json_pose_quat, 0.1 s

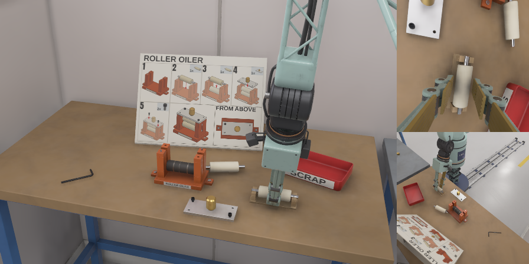R 378 -521 41, 7 -36 -93, 1 -93 36, 42. Camera 301 475 721, 25 -85 -46, -96 -28 0
{"arm": {"position": [0.378, -0.521, 0.041], "rotation": [0.181, 0.983, 0.012, 0.032], "gripper": 0.042}}

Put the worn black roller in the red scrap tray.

{"arm": {"position": [0.377, -0.517, 0.051], "rotation": [0.181, 0.983, 0.013, 0.032]}}
